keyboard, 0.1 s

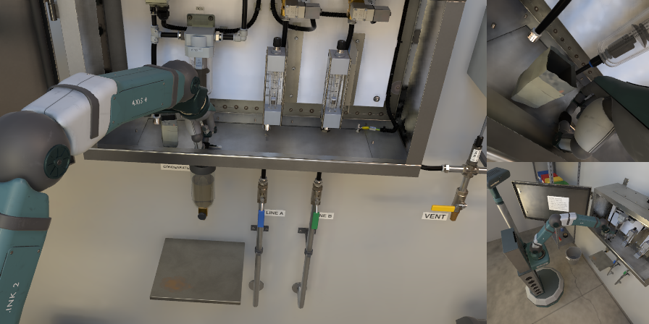R -65 586 936, 15 99 -2, 21 -1 98, 8, tips 18 30 106, 18 62 108, 6 44 69. Camera 584, 2 55 83, 100 -3 0

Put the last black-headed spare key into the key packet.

> r3 x4
